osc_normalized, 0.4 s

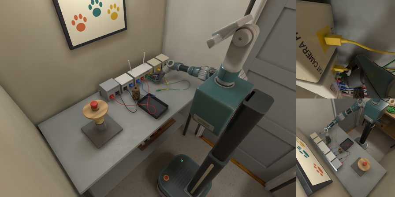R 689 -214 44, 59 81 -3, -12 5 -99, 2, tips 13 34 125, 16 56 127, 7 45 64, -10 43 57, -22 42 52. Base. Camera -91 598 961, 48 -50 -73, -70 -71 2

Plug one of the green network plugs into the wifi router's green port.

[0.024, 0.002, 0.006, 0.000, 0.000, 0.000, 1.00, 0.002, 0.017, -0.007, 0.003, -0.018, -0.005, 0.000, 0.000, 0.000, 0.001, -0.001, -0.007, -0.001, 0.000, -0.007, 0.000, 0.000, 0.000]
